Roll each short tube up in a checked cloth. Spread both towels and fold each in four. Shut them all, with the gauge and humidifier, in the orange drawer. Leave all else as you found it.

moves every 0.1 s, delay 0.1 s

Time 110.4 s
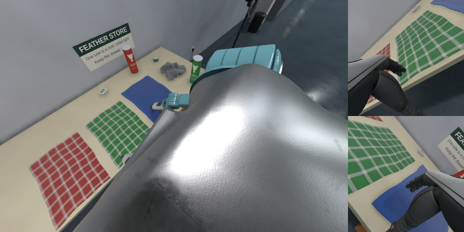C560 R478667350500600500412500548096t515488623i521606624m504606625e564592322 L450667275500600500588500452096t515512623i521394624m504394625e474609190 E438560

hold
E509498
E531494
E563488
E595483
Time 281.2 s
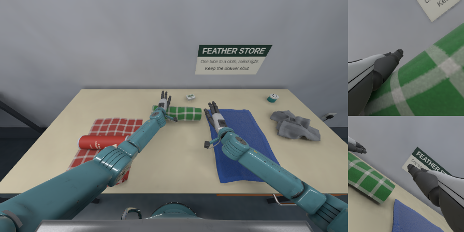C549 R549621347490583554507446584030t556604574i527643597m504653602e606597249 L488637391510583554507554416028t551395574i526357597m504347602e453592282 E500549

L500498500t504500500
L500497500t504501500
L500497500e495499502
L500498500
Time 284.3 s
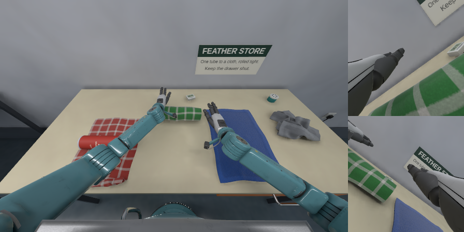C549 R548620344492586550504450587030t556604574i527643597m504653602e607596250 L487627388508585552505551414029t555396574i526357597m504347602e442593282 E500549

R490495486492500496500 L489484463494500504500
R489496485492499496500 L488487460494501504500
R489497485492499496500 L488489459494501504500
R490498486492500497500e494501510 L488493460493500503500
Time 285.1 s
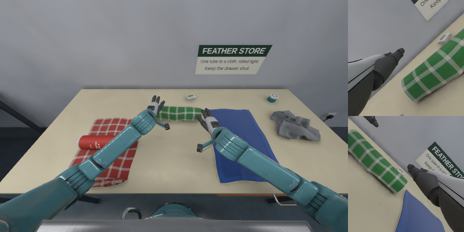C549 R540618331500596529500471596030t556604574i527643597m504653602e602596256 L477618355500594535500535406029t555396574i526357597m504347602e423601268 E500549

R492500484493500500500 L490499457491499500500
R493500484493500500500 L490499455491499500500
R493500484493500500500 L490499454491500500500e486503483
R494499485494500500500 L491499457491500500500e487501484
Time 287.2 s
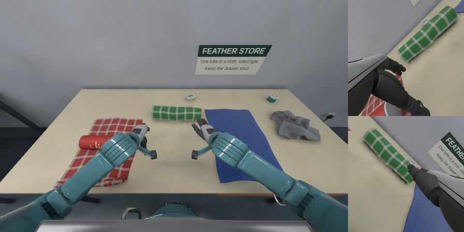C549 R534618317499599510500490599030t556604574i527643597m504653602e597599258 L469618317500599511501511401096t520508624i522393624m504392625e413604253 E500549

Rt510493504i499496505m500498502
Rt523468520i497487513m500488510
Rt514438538i496473522m500473518
Rt480415545i496473519m500464517
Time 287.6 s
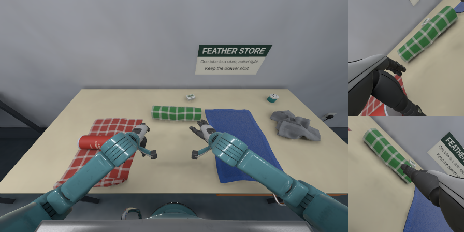C549 R534618317499599510500490599039t573586586i525635606m504645610e597599258 L469618317500599511501511401096t515512623i522393624m504394625e413604253 E500549

Rt441415530m500471512
Rt449447513i498487506m500481505
Rt466471499m500490502
Rt488488497
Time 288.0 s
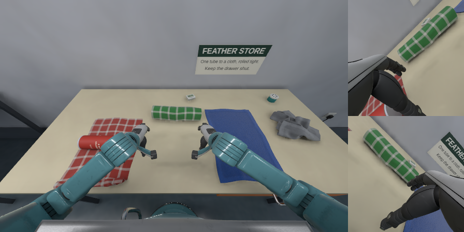C549 R534618317499599510500490599096t524496626i521609623m504610625e597599258 L469618317500599511501511401096t515512623i522393624m504394625e413604253 E500549

Rt494494498i500498501
hold
B500504500
B499512500
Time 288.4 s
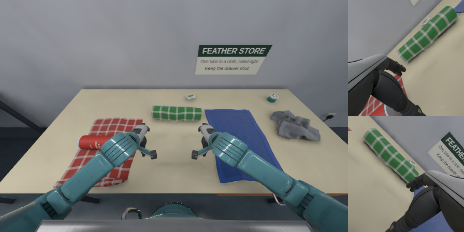C549 R534618317499599510500490599096t516488623i521606624m504607625e597599258 L469618317500599511501511401096t515512623i522393624m504394625e413604253 E500549

B497522500
B496533500
B495542500
B494550499
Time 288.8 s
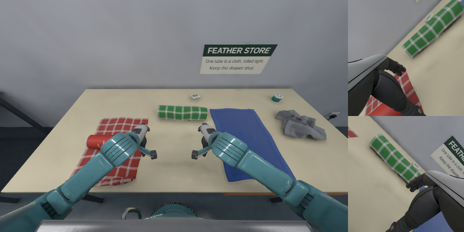C549 R534618317499599510500490599096t516488623i521606624m504607625e599599258 L469618317500599511501511401096t515512623i522393624m504394625e415604253 E500549

B493556499
B492560500
B492563500
B493564500
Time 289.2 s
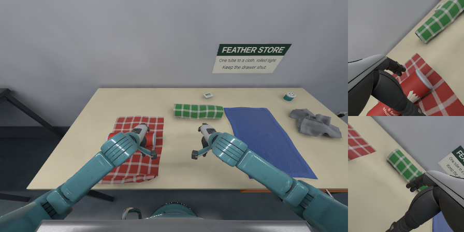C549 R534618317499599510500490599096t516488623i521606624m504606625e600599258 L469618317500599511501511401096t515512623i522393624m504394625e416604253 E500549

B493564499
B493561499
B493557500
B493551500
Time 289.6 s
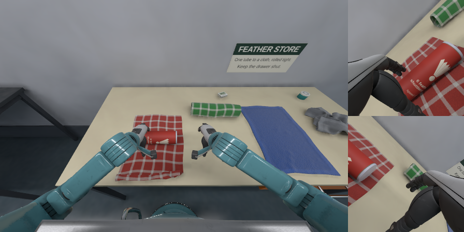C549 R535618317499599510500490599096t516488623i521606624m504606625e600599258 L469618317500599511501511401096t515512623i522393624m504394625e416604253 E500549

B494543500
B496535500
B497526500
B498515499
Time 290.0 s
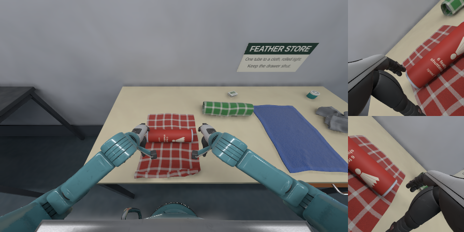C549 R535618317500599510500490599096t516488623i521606624m504606625e598599258 L469618317500599511501511401096t515512623i522393624m504394625e415604253 E500549

hold
R502500500500500500500
hold
R499500500
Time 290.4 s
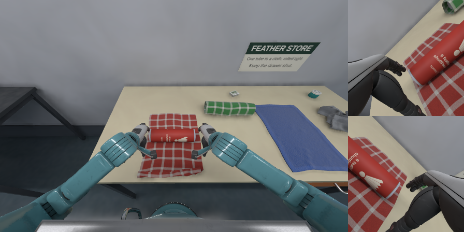C549 R534618317500599510500490599096t516488623i521606624m504606625e596599258 L469618317500599511501511401096t515512623i522393624m504394625e412604252 E500549

hold
hold
hold
R499501498t500502501i500498501m500497500 L500501498t500499501i500502501m500501500
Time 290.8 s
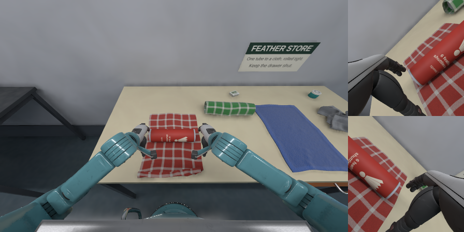C549 R534618317500599510500490599096t516488623i521606624m504606625e596599258 L469618317500599511501511401096t515512623i522393624m504394625e413604253 E500549

R497503495t499503501i500497501m500496500 L501503495499500500500t500495501i499504501m500502500
R495504493499500500500 L502504493t500483504i499512504m500508501
R495505491498500500500t500502501i500496501m500497501 L503505491499500500500t500497501i500503501m500504500
R494506491t500503501m500498500 L503506491498500500500t500499500m500499500
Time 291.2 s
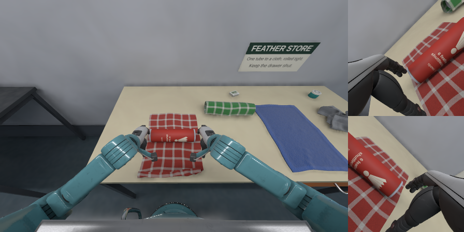C549 R533619315500600510500490600096t515490624i521603625m505603625e596600257 L470619314500600510501510400087t515503626i521401626m504399626e413605251 E500549

R494506490499500500500t500511503i500492502m500496501 L503506491t500497500i500502500m500498500
R494505491498500500500t500504500i500497500m500496500 L502506491499500500500t500500499i500502499m500504499
R494505491t500506501i500496501m500498500 L502505490499500500500t500494501i500504501m500504500
R494506491499500500500t500496499i500503499 L503505490498500500500t500502499i500498499m500500499
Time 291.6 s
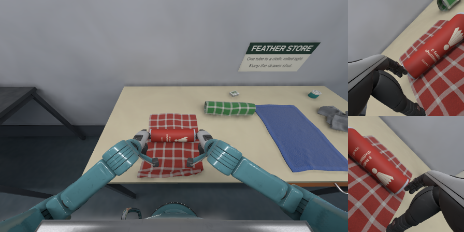C549 R530621311500600507500493600084t515498625i521596626m505598626e594602255 L471621310500600508501508400085t515502625i521403626m504400625e413605249 E500549

R495506490499500500500t500501499i500499499m500496500 L503506490498500500500t500498499i500502499m500504500
R495506490498500500500t500501499 L503506491498500500500i500501499m500505500
R494506491i500497499m500496499 L502506491t500497499i500503499m500506500
R494506491499500500500t500503500i500496500m500495500 L502505491499500500500t500497500i500505500m500505500
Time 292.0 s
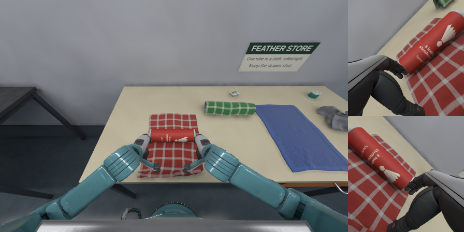C549 R528624306500600505500495600081t515499625i521595625m505595626e592603253 L472624306500600505501505400080t516499624i521405625m504404625e414606246 E500549

R494505491499500500500t500504500i500495500m500495500 L503505490498500500500t500495500i500503500m500502500
R494505490498500500500t500504500i500495500m500495500 L503506490t500484500i500510501m500505500
R494506491t500504500i500495500m500495500 L503506491498500500500t500495500i500505500m500505500
R495506491499500500500t500504500i500495500 L502506491i500504500m500505500
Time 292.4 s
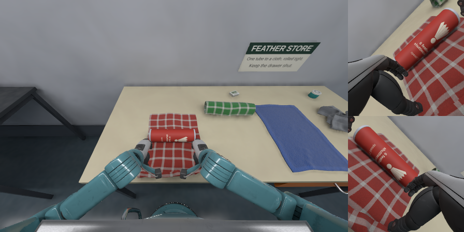C549 R526626302500600503500497600071t515503625i521589625m505589625e590605251 L473626302500600503501503400063t516489624i521413626m504410625e414607243 E500549

R495506491498500500500t500504500i500495500m499496500 L502505491499500500500t500498500m500501500
R495505491t500504500 L502505491499500500500t500489499i500506500m500503500
R495504493t500504500i500497500m500497500 L502505493498500500500t500499500i500503500m500505500
R496503495t500501500i500499500m500499500 L502504495t500498500i500504500m500503500
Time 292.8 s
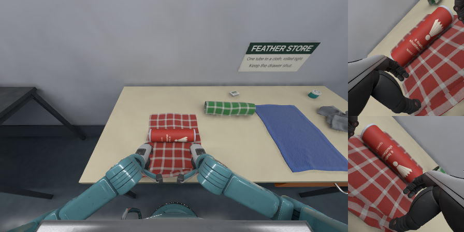C549 R523629298500600502500498600062t515507625i521584625m504585625e589606249 L474629298500600501501501400053t516484624i521417626m504414625e414607241 E500549

R498502496499500500500t500508500i500494500m500497500 L501502496t500506500i500499500m500502500
R499501498t500501500i501500500m500499500 L501501498t500504500
Rt500505500i500497500m500498500 Li500499500
Rt500499500i500502500m500501500
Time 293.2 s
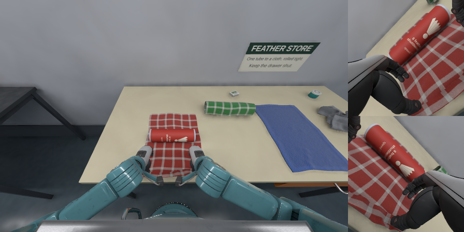C549 R523629297500600501500499600055t515512625i521581625m504582625e588607248 L475629297500600500501500400057t515489624i521417626m504416625e414608239 E500549

Ri500502500
R500501500i500502500m501500500 Lt500499500
R500503499m500499500 L500502499i500501500m500501500
R500505499t500501500i500498500m500498500e504498501 L500505497t500498500i500502500m500503500
R500507499t500504500i500497500e504498501 L500508496t500495500i500503500m500501500
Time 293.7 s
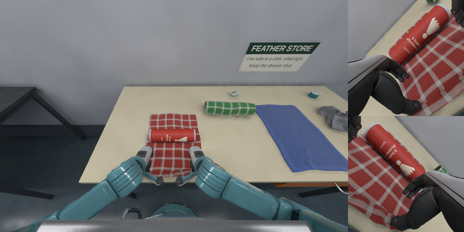C549 R522630297500600501500499600056t515511625i521582625m504582625e588607248 L475630297500600500501500400056t515489624i521418626m504417625e414608239 E500549

R500509499499499500500t500502500i500498500m500498500e503500498 L500509496499500500500t500498500i500502500m500502500
R500510498t500504500i500497500m500498500e502501496 L499509496t500496500i500503500m500502500
R500508499t500510498i500493499m500496499 L499508497t500491499i500506499m500504499
R500507499t500502500i500498500m500499500 L500507498t500499500i500501500m500501500
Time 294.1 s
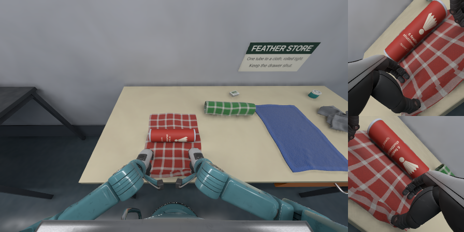C549 R522634296500600500499500600049t515515625i521579625m504580625e589606247 L474634295500600499501499400049t515485624i521421625m504420625e413608237 E500549

R500507500t500498500i500501500 L500507499t500502500m500501500
R500505500 L500506500
R500504500 L500504500e497498502
Ri500501500 L500502500
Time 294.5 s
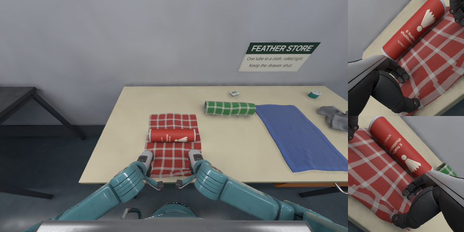C549 R522636296500600500499500600048t515516624i521578625m504579625e590606246 L474636294500600499501499400048t515484624i521422626m505421625e413607236 E500549

R500502500 L500501500
L500501500
hold
hold
hold
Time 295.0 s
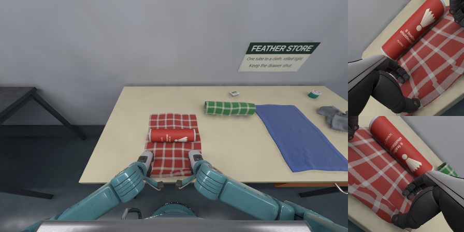C549 R522637296500600500499500600048t515515624i521579625m504579625e590606246 L474637294500600499501499400048t515484624i521421626m505421625e412607236 E500549

R500501500 L500501500
R500503500 L500502500
R500504500 L500503500
R500504500 L500503500
R500503500 L500503500
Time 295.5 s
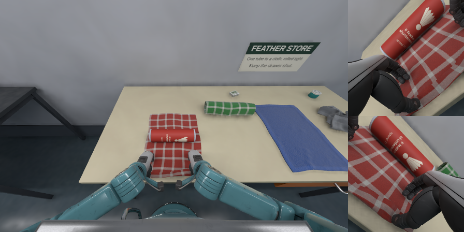C549 R522638296500600500499500600048t515515624i521579625m504579625e590606246 L474638294500600499501499400048t515485624i521421626m505421625e412607236 E500549

R500504500 L500503500
R500503500t500499500
L500503500
hold
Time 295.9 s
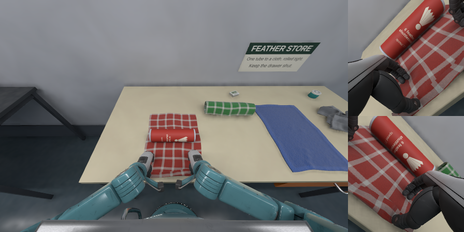C549 R522638297500600500499500600049t515515624i521579625m504579625e590606246 L475638295500600500501500400048t515485624i521422625m505421625e412607236 E500549

Lt500501501
Lm499500501
hold
Li501499500
Lm500499500
Rt500502500i500498500m500498500 Lt500498500i500502500m500501500
Rt501508500i500495500 Lt501494499i500504499m500502499
R500503500t501516498i500490499m500495499 Lt501487498i499509499m500505499
Rt502521496i500488498m500493498 Lt501483497i499510499m500506499
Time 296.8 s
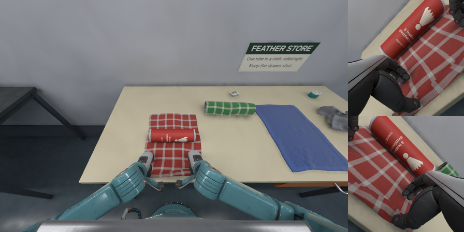C549 R522638296500600500499500600046t515516624i521577625m504578625e590606246 L475638295500600499501499400046t515484625i521423625m504423625e412607236 E500549

R500503501500500500500i500490498m500493499 Lt501484497i500510499m500506499
Rt500506499i500495499m500495500 L500502501i500507499m500505500
R500502500t499498502i500499501 L500502500t500499500m500504500
Rt499495502i500502501 L500503500t500503502i500501501
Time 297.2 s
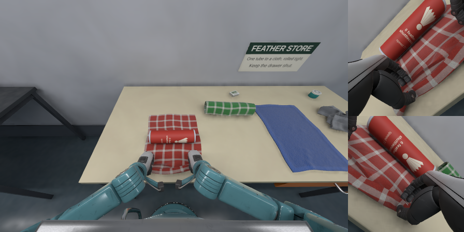C549 R522639297500600500499500600017t517535621i521565623m504570624e590606246 L475638295500600499501499400020t516466621i521433624m504430624e412607236 E500549

R500503500t499495502m500499501 Lt499505502i500500501m500501501
Ri500502501m500498501 Li500499501m500501501
Rt500495502m500499501
Rt500494502i500502501m500501501 Lt500504501i500497500m500499500
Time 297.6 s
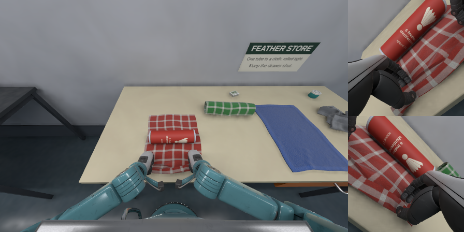C549 R522639297500600500499500600020t516532623i521566625m504568625e590606246 L475638295500600500501500400020t516469623i521435625m504432625e412607236 E500549

Rt500491502i500505501m500503501 Lt500507502i500495501m500497501
Rt499490501i500506500m500504500 Lt500509502i500493501m500495501
R501504499t500490501i500506500m500504500 Lt500510501m500495501
R501503499t500490501m500504500 Lt500510500i501495500m500496500
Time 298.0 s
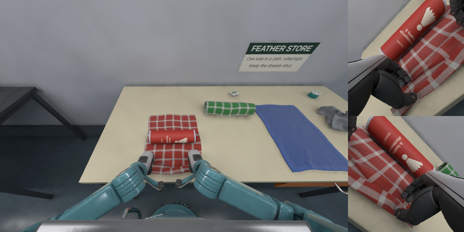C549 R522638297500600500499500600028t515528623i521570625m504571625e590607246 L475638295500600500501500400027t515473624i521430625m504430625e412607236 E500549

Rt500490501i500503500 L499503500t500509500i501496500m500497500
Rt500491501
Rt500497501i500499501m500498501 Lt500500501i500500501m500501501
R500504500t501505500i500497500m500499500 Lt500490499i499505499m500502499
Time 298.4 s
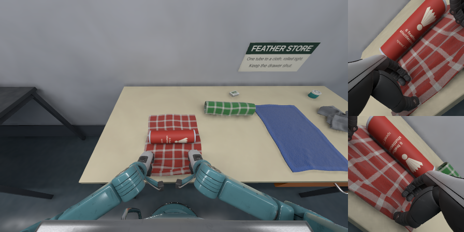C549 R522638297500600500499500600038t515521624i521574625m504574625e590606246 L475638295500600499501499400038t515481624i521427625m504427625e412607236 E500549

Rt502517497i500490498m500495499 L500503500t501478495i499512497m500506498
R500503500t503528492i500484495m500492497 Lt503469491i499519495m500510497
Rt503528491i500484495m500491497 Lm500509498
R500502500t501516495i500490498m500493499 Lt501489496m500507499
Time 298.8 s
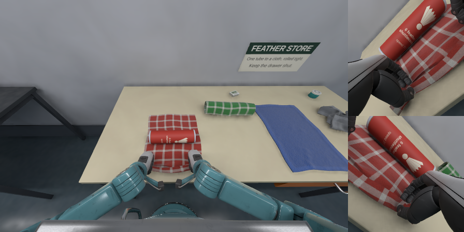C549 R522639297500600499499501600008t517541620i521560622m504567623e590606246 L475639295500600499501499400003t517457619i520441622m504435623e412607236 E500549

R500502500t500502500i500497500 L500502500t500498501i500504500m500503501
Rt499498502i499499501m500498501 Lt499503502i500502500m500501501
R501503500t499495502i500500501 L500503500t499504502i500501501m500500501
Rt499494503i500501501m500500501 Lt499505502i500500501m500500501
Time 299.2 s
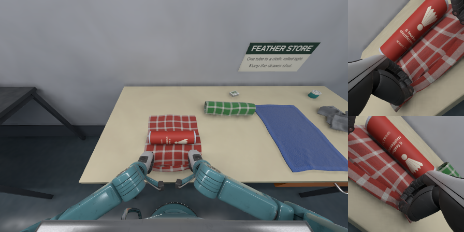C549 R522639297500600500499500600002t517544620i521559623m504563623e590606246 L475639295500600500501500400002t517458620i520442623m504439623e412607236 E500549

R500504499t499493503i500502501 Lt499506502i501498501m500499501
Rt499493502i500503501m500501501 Lt499505502i501497501m500499501
Rt499494502 Lt500505502
R501504500t499492502i500504501 Lt500506502i500496502m500497502
Rt499490503i500505502m500503502 L500504500t500509502i500494502m500495502
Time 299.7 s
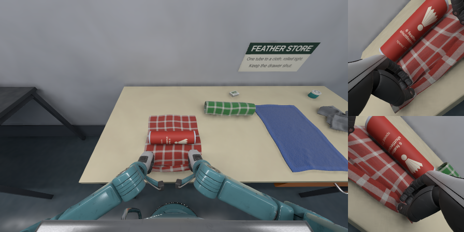C549 R522639297500600500499500600006t516540621i521560624m504563624e590607246 L475639296500600500501500400006t516462622i521441624m504440624e412607236 E500549

Rt499488503i500506502m500504502 Lt500510502i500493501m500494501
Rt499488502m500504501 L499503500t500510502i500492501m500494501
R500504499t500488502i501505501m500504501 Lt500509502i500493501m500495501
Rt500489502i501505500 Lt499509501i500495501
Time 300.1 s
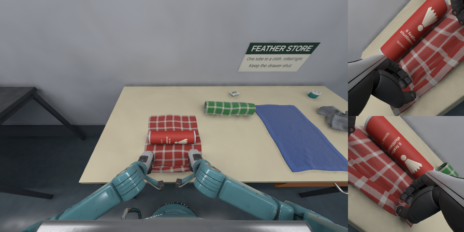C549 R522638298499600500499500600017t515533623i521564625m504565625e590606246 L475638296500600500501500400019t516469624i521435625m504434625e412607236 E500549

R500504499t500490502 Lt499508501i500496501m500497501
R501504499t500496501i500500501m500499500 Lt500503501i500500501m500501501
Rt501504499i499495499m500498499 L500504500t500495500i500501500m500501500
R501503500t501514497i499489497m500495498 Lt501485497i500508498m500504499
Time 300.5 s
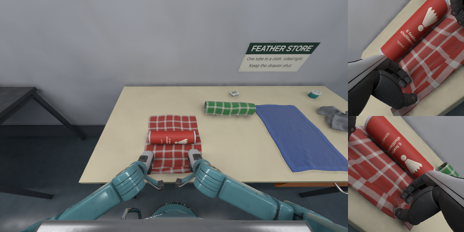C549 R522638298499600500499500600023t515529624i521567626m504566625e590606246 L475638296500600500501500400024t515473624i521433625m504434625e412607236 E500549

Rt502521493i499485495m500493497 L500504500t503475492i500514495m500507497
R500503501t502521492i500487495m500493497 Lt503475491i499515495m500508497
Rt502517493i500489496m500493498 Li499510496m500506498
R500502500t502513495i500491497m500495499 Lt501488495i499508497m500504499
